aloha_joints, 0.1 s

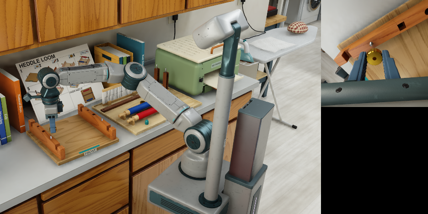R joints 5 62 83 69 -62 94 -165, 588 304 121, 0 0 -100, 74 -67 0, 27. Torso joints 495. Base. Camera -546 1293 1017, 47 -75 -47, -83 -55 5
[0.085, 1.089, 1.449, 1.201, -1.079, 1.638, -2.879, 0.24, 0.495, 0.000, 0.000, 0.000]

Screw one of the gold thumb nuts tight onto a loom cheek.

[0.068, 1.102, 1.436, 1.190, -1.087, 1.629, -2.876, 0.00, 0.495, 0.000, 0.000, 0.000]
